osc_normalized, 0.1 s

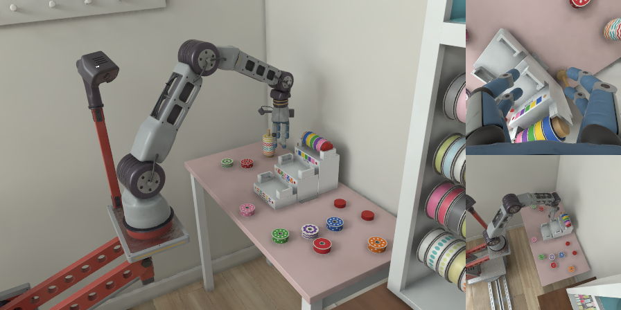R 899 93 184, 0 0 -100, 65 76 0, 75, tips 18 -45 146, 18 46 146, -18 46 146, -18 -46 146. Base. Camera 84 -1174 856, 38 81 -44, 89 -45 -6

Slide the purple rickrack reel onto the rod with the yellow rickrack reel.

[-0.048, -0.146, -0.010, -0.001, 0.000, -0.038, -0.20, 0.000, 0.000, 0.000, 0.000, 0.000, 0.000, 0.000, 0.000, 0.000, 0.000, 0.000, 0.000, 0.000, 0.000, 0.000]
